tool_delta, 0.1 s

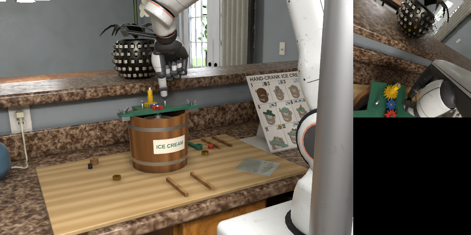R -43 188 1131, 2 100 3, 7 -3 100, 0, tips 23 53 177, 23 82 179, 9 64 89, -14 61 80, -32 60 72. Base. Camera 430, -1 24 97, 100 3 0

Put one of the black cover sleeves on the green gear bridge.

R500500505t499512496i502488495m500500500r500500499l501500500 B500500500
